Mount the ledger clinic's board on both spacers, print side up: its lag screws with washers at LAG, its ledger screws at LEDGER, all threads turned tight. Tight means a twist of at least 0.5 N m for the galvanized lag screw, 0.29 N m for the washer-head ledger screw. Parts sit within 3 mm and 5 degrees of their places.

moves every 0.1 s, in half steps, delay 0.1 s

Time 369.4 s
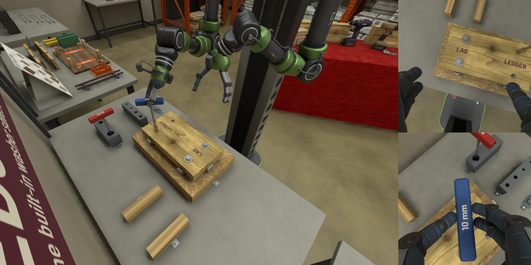C547 R449608393455589495487500599020t500481646i512518647m488519646e508586487 L508598391481591463417506556120t500569645i512432647m488432647e606586425

Rt500501499i500498499m500501500
Rt500505498i500496498m500498499
Rt500510497i500493498m500496498
R501496501t500512496i500492497m500493497
R501482501t500510497m500493498
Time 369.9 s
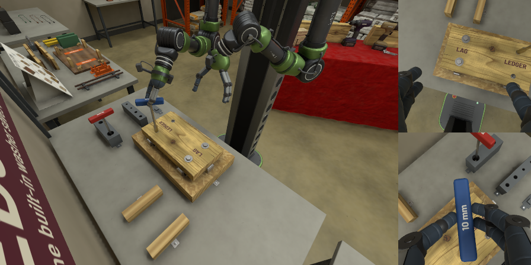C547 R449608393455589495487500599018t500483645i512517647m488518646e508586487 L508598391481591463417506556120t500569645i512432647m488432647e606586425

R503466503i500491497
R510452510500492500500
R517448520500484500500
R529458533500472500500
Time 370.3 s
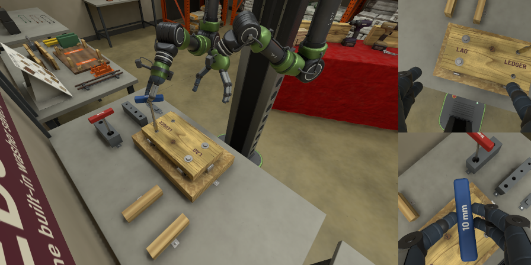C547 R450604394455589494486500599018t500483645i512517647m488518646e508586487 L508598391481591463417506556120t500569645i512432647m488432647e606586425

R538474544500464500500
R545488551500456500500
R547494554500454500500
R549496556500452500500
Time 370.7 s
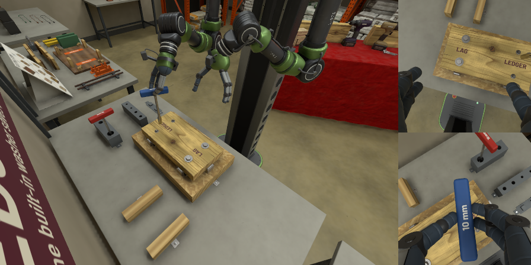C547 R455600400457589485467500594018t500483645i512517647m488518646e510587492 L508598391481591463417506556120t500569645i512432647m488432647e606586425

R549498556500452500500
R548498551500454500500
R543500547499458499500
R535504539499466499500
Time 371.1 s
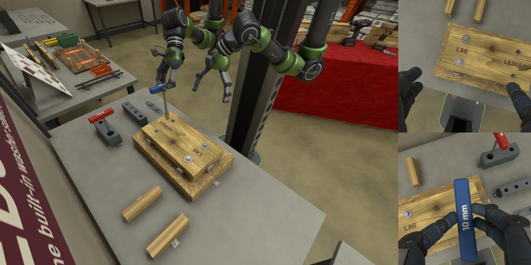C547 R462600408462589475445500583018t500483645i512517647m488518646e515587501 L508598391481591463417506556120t500569645i512432647m488432647e606586425

R527510530500476500500
R517516517500486500500
R510520510
R504516504
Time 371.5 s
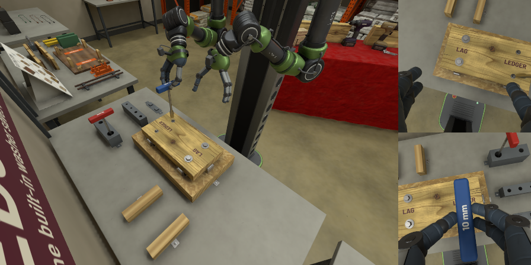C547 R466602412466589470434500575018t500483645i512517647m488518646e519587506 L508598391481591463417506556120t500569645i512432647m488432647e606586425

hold
hold
hold
hold
hold
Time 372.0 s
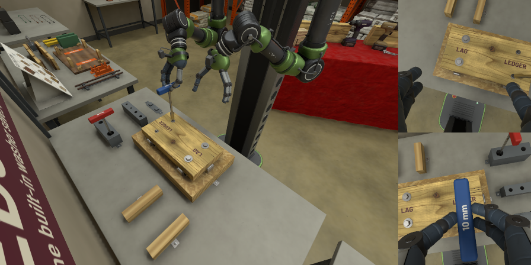C547 R466604412466589470434500575018t500483645i512517647m488518646e520586507 L508598391481591463417506556120t500569645i512432647m488432647e606586425

hold
R504504501500502500500
R504510501500506500500
R504516501
R503516503
R503516503 L503498503
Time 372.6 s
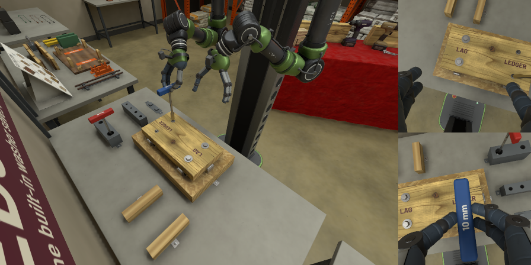C547 R467605412465589471436500576018t500483645i512517647m488518646e520586508 L508598391481591463417506556120t500569645i512432647m488432647e606586425

R501516501
hold
hold
hold
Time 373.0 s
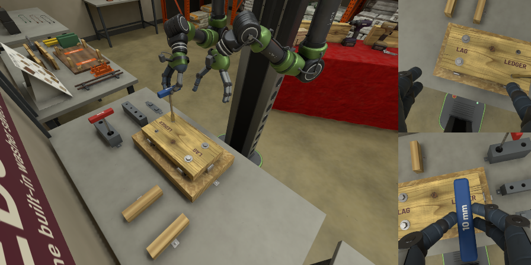C547 R467608412465589471436500577018t500483645i512517647m488518646e521586509 L508597391481591463417506556120t500569645i512432647m488432647e606586425

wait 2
Rt500505499i500496499m500496499
Rt500499500i500499500m500499500
Rt500499500i500502500m500502500
R501492501t500497500i500503500m500503500 L499500501
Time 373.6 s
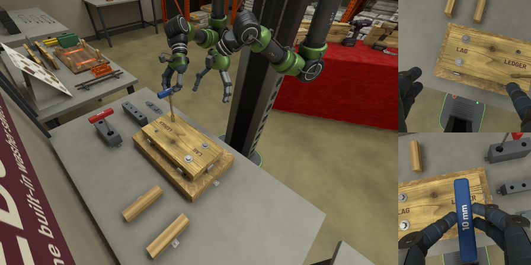C547 R467608412465589471436500577019t500482646i512518647m488518647e521586509 L508597391481591463417506556120t500569645i512432647m488432647e606586425

R503474503t500497500i500504500m500504500 L484500501501500499500
R501456507t500492500i500508500m500508500 L462500501504500496500
R488448534506504497500t500484500i500515500m500515500 L431502501509498494500
R474452565513508493500t500478500i500522500m500522500 L404504502510498493500
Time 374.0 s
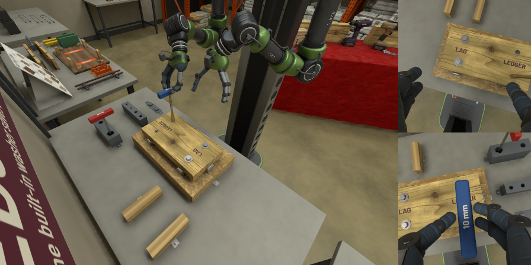C547 R467605412465589471436500577027t500478646i512522647m488522647e520586509 L506598392482591463417506556120t500569645i512432647m488432647e603586424

R458466597520510489500t500474500i500526500m500527500 L384506502511500492500
R453484615523512486500t500472500i500528500m500528500 L376508501513500490500
R456510610521510488500t500473499i500528499m500528499 L394524503511500492500
R466530592517508489500t500481499i500519499m500518499 L422540503509500494500
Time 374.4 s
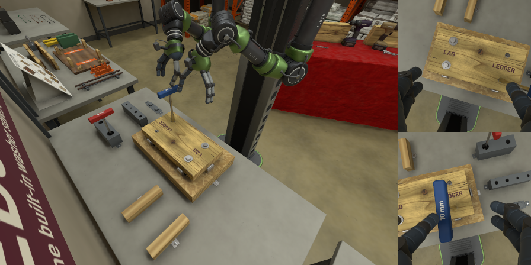C547 R462600424468593479439497579083t500450646i512549648m488550647e521586506 L490599391487594469417507556120t500569645i512432647m488432647e585587419

R481546561513506493500 L456550504
R495548532 L477546503
R521536504 L474532508
R543520486 L460518517
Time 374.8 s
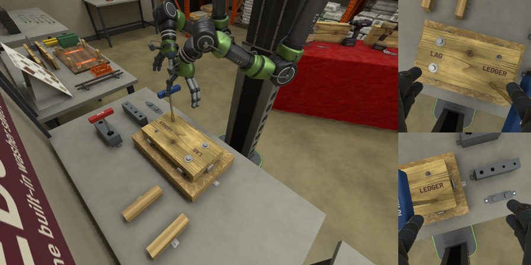C547 R457605435472595487442494581119t500431645i512567647m488568646e524586507 L480605392489595472417507556120t500569645i512432647m488432647e577586417

R556510468 L449508533
R551502455 L449502548
R540500455 L463500548
R527500462 L478498541
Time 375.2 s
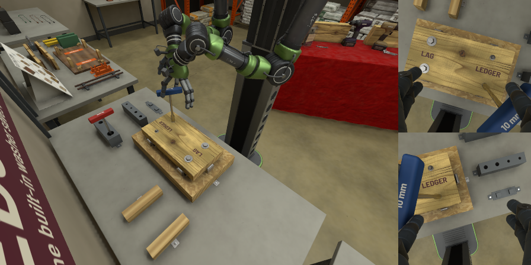C547 R464608432472595489442493581119t500432646i512568647m488568646e525586510 L473608396489595472417507556119t500568646i512432647m488432647e573585417

R516498473t500495499 L490500530t500504499
Rt500489497 Lt500509498
Rt500485496 Lt500512496
Rt500481495 Lt500515495
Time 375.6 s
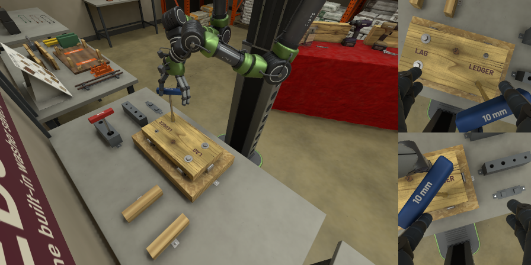C547 R467608428472595489442493581107t500444649i512568647m488568646e523586510 L470608399489595472416506554110t500559648i512432647m488432647e571585418

Rt500478494 Lt500517494
Rt500476493 Lt500519494
Rt500475492 Lt500519494
Rt500474490 Lt500519493
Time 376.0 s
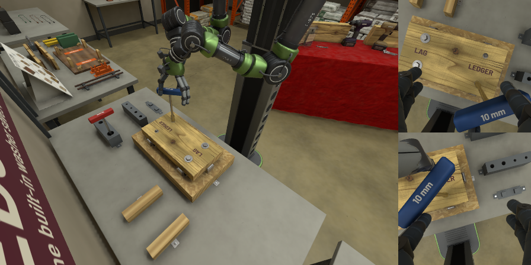C547 R467608428473596489442493581109t500441649i512568647m488568646e523586510 L470608399489595472416506554113t500562647i512432647m488432647e571585418

R497498500t500492496i500494500m500493500 L506500506t500519493
R490496515t500502497i500489500m500488500 L513498487t500518493
R478484535t500505498i500489500m500488500 L524488471t500517493
R464456555t500508499i500489500m500488500 L539460454
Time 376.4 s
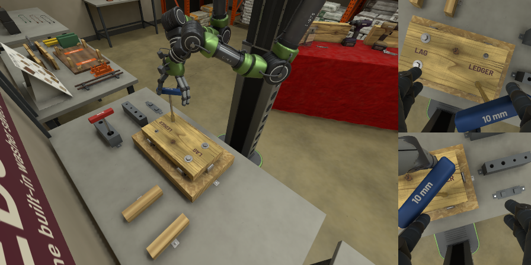C547 R466608428473596489441493581104t500441647i512562647m488562647e523586510 L470608399489595472416506554123t500572645i512432647m488432647e571585418

R463438553497508503500t500511500i500489500m500488500 L556442440t500504498
R474438522496520504500t500511500i500489500m500488500 L576440429497504503500t500492503
R492454486494532506500t500511500i500489500m500488500 L593454420496504504500t500487505
R506474458493542507500t500511500i500489500m500488500 L607474415493504507500t500488505
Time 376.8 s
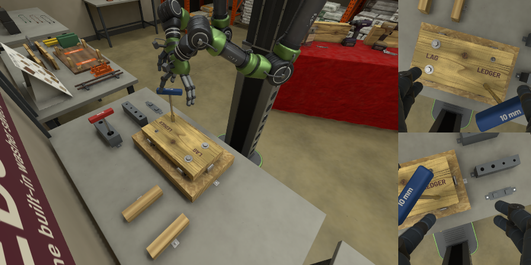C547 R461601435471595488444494583080t500451646i512549647m488547647e524586508 L477601391488595472417506556126t500581641i512432647m488432647e573585416

R518486444491546508500t500511500i500488500m500489500 L614488414493504510500
R522492437490550510500t500505500i500490500m500495500 L618496412493506510500
R523496435490550513500t500505500i500495500m500496500 L618498415493506510500
R522496434490550513500 L618500415491506508500
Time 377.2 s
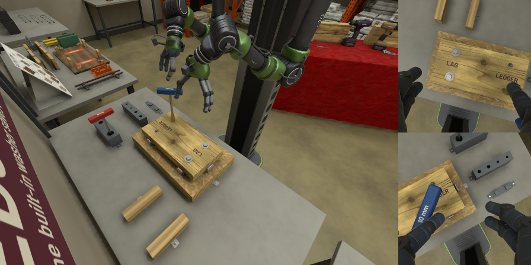C547 R462598428466594492465495594056t500463646i512536647m488535647e521586509 L493598377483594470419504558121t500570645i512432647m488432647e585587417

R522496434490548513500t500512498i500493499m500491499 L617500414491506508500
R521496435491546511500t500501500i500498500m500499500 L617502414491506508500
R520496441493542510500t500499500 L614502414493506510500
R517498452496534510500i500502500 L611502419493504510500
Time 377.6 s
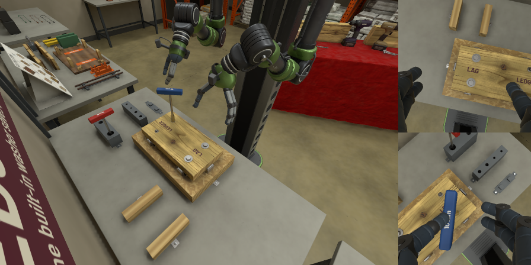C547 R465597418458591498491498600043t500470645i512531646m488530646e517587506 L511598364477592467421502561120t500570645i512432647m488432647e594587423

R513498468496524507500 L601500426493504510500
R509498483497514506500 L581500443
L558498460496502504500
hold
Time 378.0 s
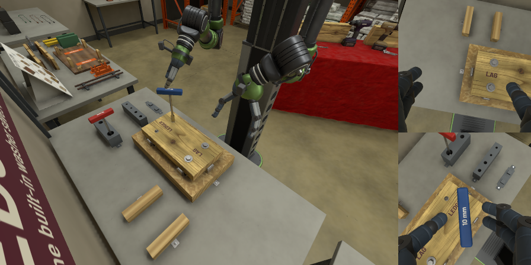C547 R467597412455589503507500600050t500466646i512533647m488533647e514587501 L527599352471589465422500563120t500570645i512432647m488432647e596587427

L517498492
hold
L503500500
hold
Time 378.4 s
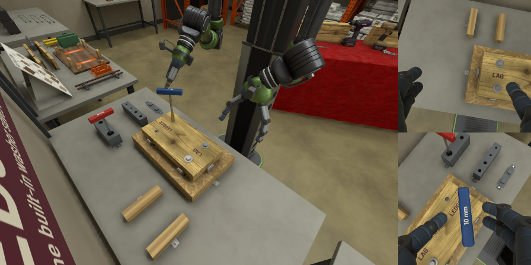C547 R467597411454589503508500600050t500466646i512533647m488533647e514587501 L531599349470588464422500563120t500570645i512432647m488432647e595587427

hold
hold
hold
R500500503
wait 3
R500514503t500505500i500495500m500495500
R500528503501500499500
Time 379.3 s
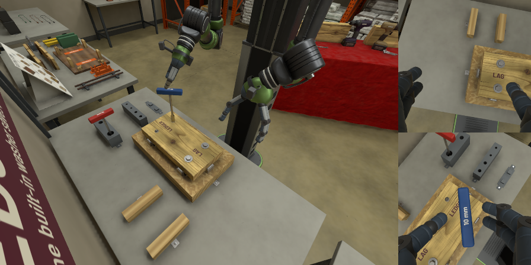C547 R467597411454589503508500600050t500466646i512533647m488533647e514587501 L531599349471589464422500563120t500570645i512432647m488432647e595587427

R500544503t500505500i500495500m500495500
R500552503501498499500t500505500i500495500m500495500
R501550501t500511497i500492498m500492498
R503542503t500502500i500497500m500497500
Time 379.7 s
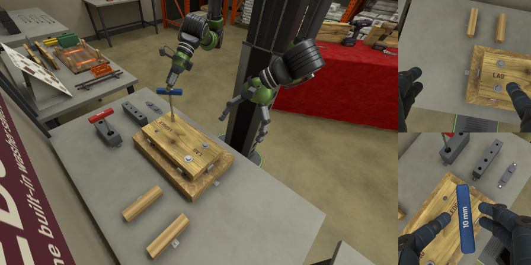C547 R467604411455589504507499600037t500473646i512527647m488527647e515587503 L531599349471588464422500563120t500570645i512432647m488432647e595587427

R503528503t500511497i500492498m500492498
Rt500496501i500502501m500502501
Ri500502501m500502501
hold
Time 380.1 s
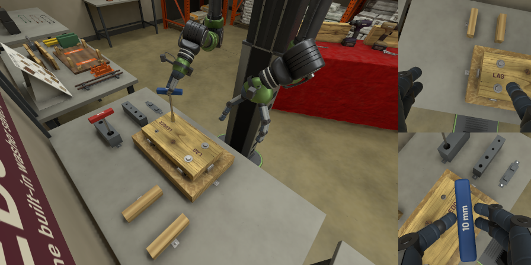C547 R467608411455589504507499600027t500478644i512522646m488522646e515587505 L531599349471588464422500563120t500570645i512432647m488432647e595587427

hold
hold
hold
hold
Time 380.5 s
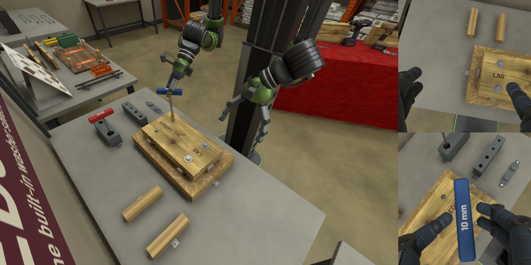C547 R467608411455589504507499600034t500474645i512525647m488525647e515587506 L531599349471588464422500563120t500570645i512432647m488432647e595587427

Rt500502500i500497500m500497500
Rt500504500i500495500m500495500
Rt500504500i500495500m500495500
Rt500504500i500495500m500495500
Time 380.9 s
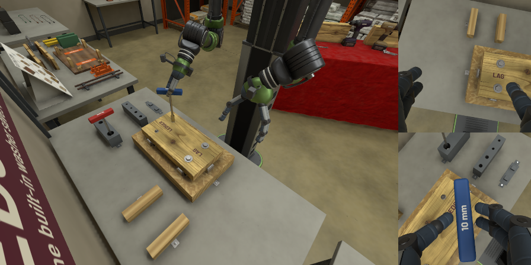C547 R467608411455589504507499600029t500476645i512522647m488522647e515587506 L531599349471588464422500563120t500570645i512432647m488432647e595587427

Rt500504500i500495500m500495500
Rt500504500i500495500m500495500
Rt500504500i500495500m500495500
Rt500499500i500498500m500499500
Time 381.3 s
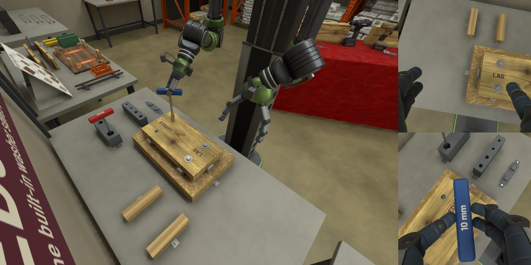C547 R467608411455589504507499600020t500480645i512517647m488517647e515587506 L531599349471588464422500563120t500570645i512432647m488432647e595587427

Rt500503499i500497499m500497499
Rt500507498i500495498m500495498
R501498501t500511496i500493497m500493497
R501484501
R500464503i500492497m500492497
R490440510497494500500
R477422520500488500500t500509497
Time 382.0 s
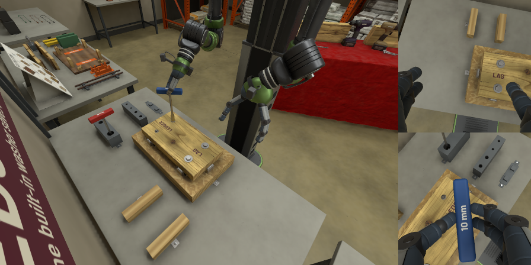C547 R467607411455589504507499600018t500481645i512516647m488516647e515587505 L531599349471589464422500563120t500570645i512432647m488432647e595587427

R454434536500474500500
R432456553500462500500
R414480567500454500500
R404492571499450501500
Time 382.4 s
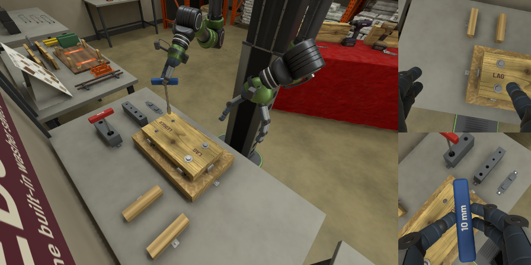C547 R461597415455589499496499600017t500481645i512516647m488516647e516587504 L531599349470588464422500563120t500570645i512432647m488432647e595587427

R395498570499448501500
R382502565497448503500
R369508555497450503500
R359512548499454501500
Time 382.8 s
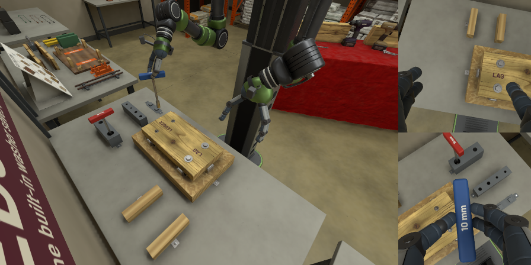C547 R446597426457589487470500595017t500481645i512516647m488516647e519587503 L531599349470588464422500563120t500570645i512432647m488432647e595587427

R352514541499458501500
R350514538499460501500
R350514535499462501500
R350514535500462500500
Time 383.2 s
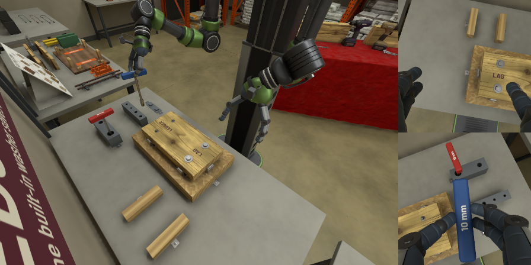C547 R423600431462589476448501586017t500481645i512516647m488516647e506587495 L531599349471589464422500563120t500570645i512432647m488432647e595587427

R351514522501466501500
R350514507501470501500
R355512480501478501500
R359510456
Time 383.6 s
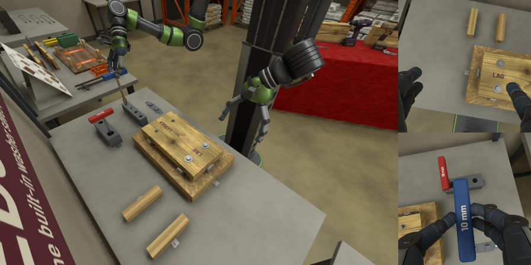C547 R400603435467589469433501574017t500481645i512516647m488516647e485582489 L531599349471588464422500563120t500570645i512432647m488432647e595587428

R368508439500494500500
R379508431
R400504438
R424502448500500503500
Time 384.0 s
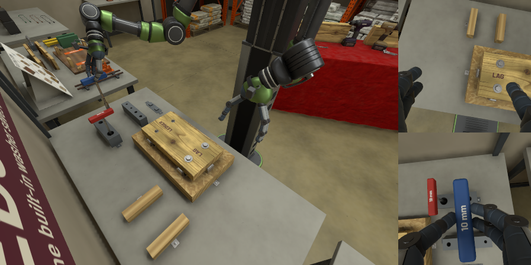C547 R379605428469589467429501570017t500481645i512516647m488516647e464572483 L530599349471588464422500563120t500570645i512432647m488432647e595587428

R454500467
L504498501
hold
R500496497
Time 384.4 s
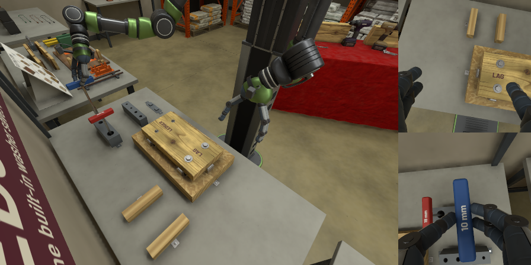C547 R368606421469589467428500570017t500481645i512516647m488516647e455565479 L530599349471588464422500563120t500570645i512432647m488432647e595587428

hold
hold
R500518500
R499538501
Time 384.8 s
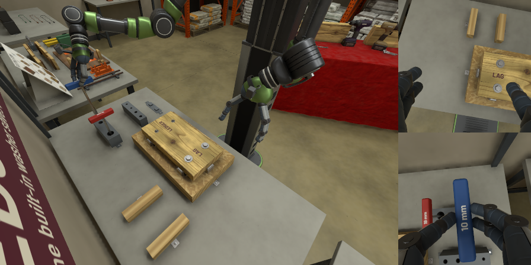C547 R368606421468589467429500570017t500481645i512516647m488516647e455564479 L531599349471588464422500563120t500570645i512432647m488432647e595587428

R499562504
R499572504
R500570503
R501560501
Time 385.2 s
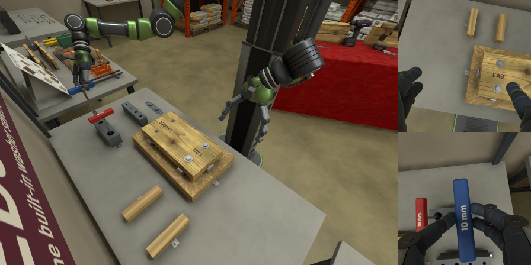C547 R367614421468589467429500570017t500481645i512516647m488516647e455564479 L530599349471588464422500563120t500570645i512432647m488432647e595587428

R504546501
R504536501
R504522501
hold
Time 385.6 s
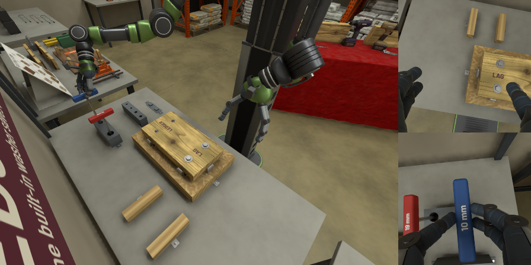C547 R367622421468589467429500570017t500481645i512516647m488516647e454564479 L530599349471588464422500563120t500570645i512432647m488432647e595587428

hold
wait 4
R504494499
hold
hold
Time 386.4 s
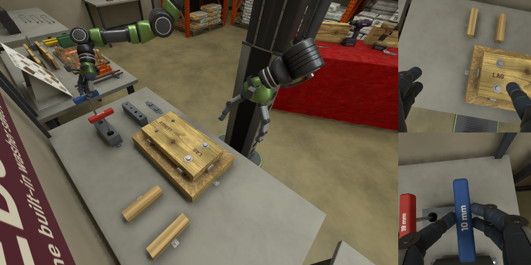C547 R367624421468589467429500570017t500481645i512516647m488516647e454564479 L530599349471589464422500563120t500570645i512432647m488432647e595587428

R504496499
hold
hold
R504514501
R504532501
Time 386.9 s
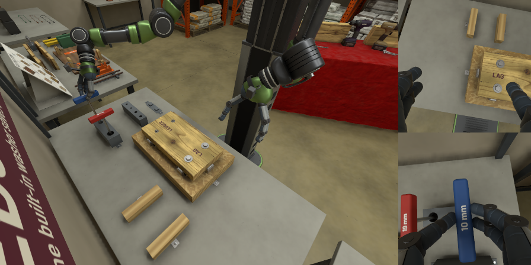C547 R367624421468589467429500570017t500481645i512516647m488516647e454564479 L530599349471588464422500563120t500570645i512432647m488432647e595587428

R506546503
R507552501
R506546500
R506536500
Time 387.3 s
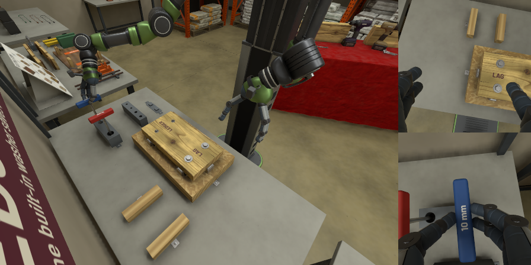C547 R368631421468589467429500570017t500481645i512516647m488516647e453563478 L530599349471588464422500563120t500570645i512432647m488432647e595587428

hold
R504508501
hold
hold
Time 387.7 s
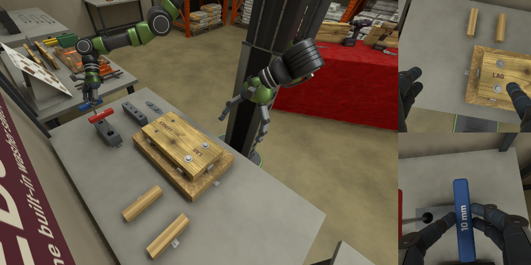C547 R368635421468589467429500570017t500481645i512516647m488516647e452562478 L530599349471588464422500563120t500570645i512432647m488432647e595587428

hold
Rt500506498i500494498m500494498
Rt500502499i500498499m500498499
Rt500499500i500501500m500501500
Rt500498500i500502500m500502500
Rt500497500i500503500m500503500
Rt500496500i500504500m500504500
Rt500488500i500513500m500513500
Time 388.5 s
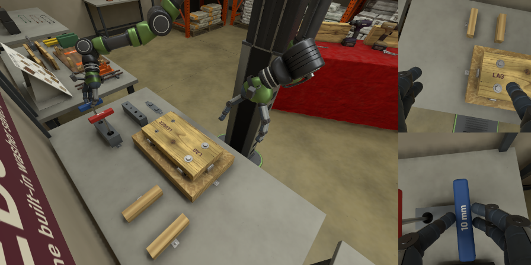C547 R368635421468589467429500570023t500478645i512518647m488518647e452562478 L531599349471588464422500563120t500570645i512432647m488432647e595587428

Rt500481500i500521500m500520500
Rt500481501i500521500m500521500
hold
Rt500494500
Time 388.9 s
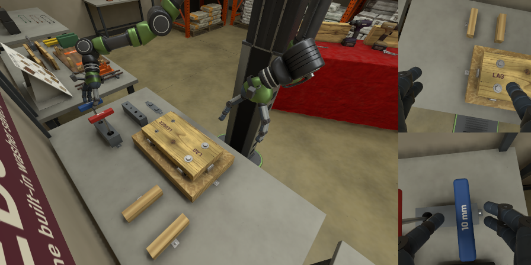C547 R368635421468589467429500570061t500460646i512538647m488538647e452562478 L530599349471588464422500563120t500570645i512432647m488432647e595587428

hold
R503496500
R501480501i500501500
R503458503
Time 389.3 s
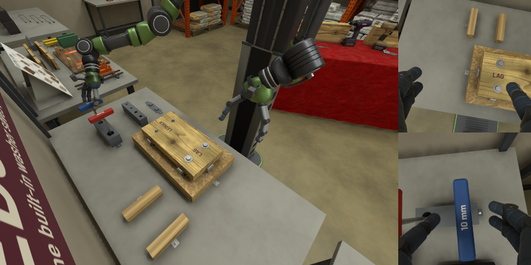C547 R368635421468589467429500570069t500456645i512542647m488542647e452562478 L531599349471588464422500563120t500570645i512432647m488432647e595587428

R513434510
R525418520499500501500
R548422537497500503500
R566430550496500504500
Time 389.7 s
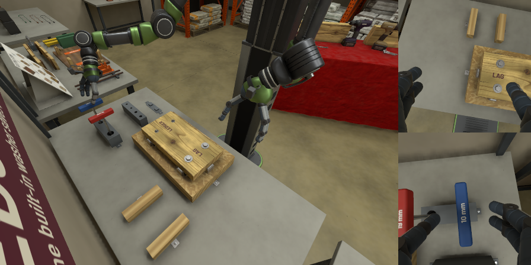C547 R369626422468589467429500570069t500456645i512543647m488542647e456565479 L530599349471589464422500563120t500570645i512432647m488432647e595587428

R577442562496500504500
R579450563496500504500
R567460554
R555470542496500501500
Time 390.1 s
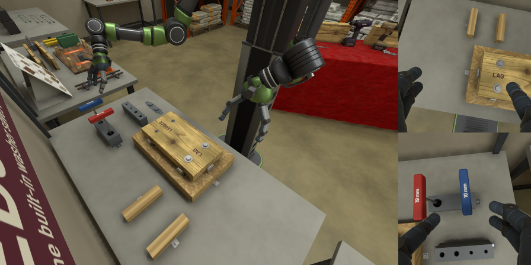C547 R380617431466587465429500570069t500456645i512543647m488542647e468575485 L531598349471588464422500563120t500570645i512432647m488432647e595587428

R534480526
hold
R508496506
hold
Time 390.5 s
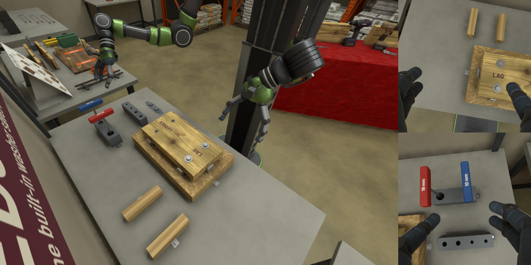C547 R385614435465587464429501570069t500456645i512543647m488542647e475578488 L531599349471588464422500563120t500570645i512432647m488432647e595587427

hold
hold
hold
hold
